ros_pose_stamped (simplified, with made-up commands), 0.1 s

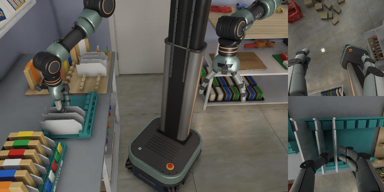R 514 -235 95, -9 -8 -99, -78 -61 12, 11, tips 0 -15 145, 12 14 146, -12 13 146. L 204 309 221, 16 16 -98, 21 -97 -12, 126, tips 0 75 145, 12 -74 147, -12 -74 147. Base. Camera 881 442 741, -62 -44 -65, -58 82 0
right_pose: {position: {x: 0.5145, y: -0.2348, z: 0.0952}, orientation: {x: 0.898, y: -0.436, z: -0.024, w: 0.055}}
right_gripper: {position: 0.0111}
right_thumb: {thumb_x: 0.0000, thumb_y: -0.0147, thumb_z: 0.1454}
right_index: {index_x: 0.0115, index_y: 0.0136, index_z: 0.1464}
right_middle: {middle_x: -0.0115, middle_y: 0.0135, middle_z: 0.1463}
left_pose: {position: {x: 0.2038, y: 0.3087, z: 0.2212}, orientation: {x: -0.989, y: -0.101, z: -0.086, w: 0.070}}
left_gripper: {position: 0.1261}
left_thumb: {thumb_x: 0.0000, thumb_y: 0.0751, thumb_z: 0.1454}
left_index: {index_x: 0.0115, index_y: -0.0741, index_z: 0.1465}
left_middle: {middle_x: -0.0115, middle_y: -0.0741, middle_z: 0.1465}
base: {forward: 0.0000, left: 0.0000, turn_left: 0.000}

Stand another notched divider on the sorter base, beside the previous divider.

right_pose: {position: {x: 0.5099, y: -0.2377, z: 0.1232}, orientation: {x: 0.898, y: -0.436, z: -0.024, w: 0.055}}
right_gripper: {position: 0.0109}
right_thumb: {thumb_x: 0.0000, thumb_y: -0.0148, thumb_z: 0.1453}
right_index: {index_x: 0.0115, index_y: 0.0132, index_z: 0.1464}
right_middle: {middle_x: -0.0115, middle_y: 0.0132, middle_z: 0.1463}
left_pose: {position: {x: 0.2039, y: 0.3087, z: 0.2212}, orientation: {x: -0.989, y: -0.101, z: -0.087, w: 0.071}}
